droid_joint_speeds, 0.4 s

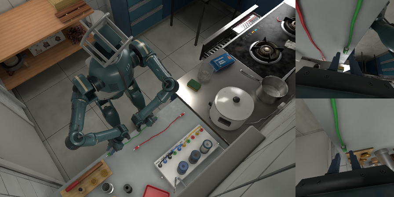R joints 96 39 -132 120 -111 94 -5, 342 -306 41, 1 -64 -77, 100 1 0, 29. L joints 90 -3 -121 94 -87 98 7, 340 74 40, -1 65 -76, -100 -1 1, 29. Torso joints 391. Base. Camera 839 -303 1424, -41 28 -87, 63 78 -5

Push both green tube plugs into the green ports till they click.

[-0.18, -0.03, 0.01, -0.12, -0.13, -0.03, 0.02, 0.74, -0.11, -0.01, -0.08, -0.06, -0.09, -0.09, 0.00, 0.74, 0.005, 0.000, 0.000, 0.000]
